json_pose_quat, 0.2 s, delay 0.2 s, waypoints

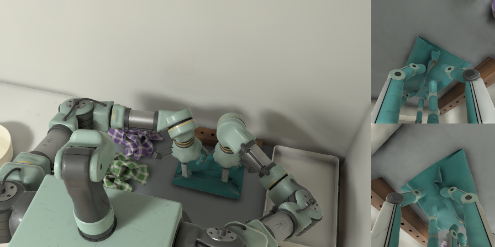R 515 -182 35, 14 0 -99, -49 87 -7, 36, tips 0 -26 146, 22 13 147, -23 13 147. L 494 -67 48, 14 -10 -99, 50 86 -2, 36, tips 0 26 147, 23 -13 147, -23 -13 147. Camera -302 -239 1205, 63 15 -76, 24 -97 0
{"right": {"position": [0.515, -0.182, 0.035], "rotation": [0.067, -0.254, 0.965, -0.018], "gripper": 0.036, "thumb": [0.000, -0.026, 0.146], "index": [0.022, 0.013, 0.147], "middle": [-0.023, 0.013, 0.147]}, "left": {"position": [0.494, -0.067, 0.048], "rotation": [0.080, 0.258, 0.962, -0.032], "gripper": 0.036, "thumb": [0.000, 0.026, 0.147], "index": [0.023, -0.013, 0.147], "middle": [-0.023, -0.013, 0.147]}}

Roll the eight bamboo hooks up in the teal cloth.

{"right": {"position": [0.524, -0.185, 0.025], "rotation": [0.066, -0.255, 0.965, -0.017], "index": [0.022, 0.013, 0.146], "middle": [-0.022, 0.013, 0.147]}, "left": {"position": [0.496, -0.076, 0.037], "rotation": [0.080, 0.261, 0.962, -0.030], "gripper": 0.035, "index": [0.022, -0.013, 0.147], "middle": [-0.022, -0.013, 0.147]}}
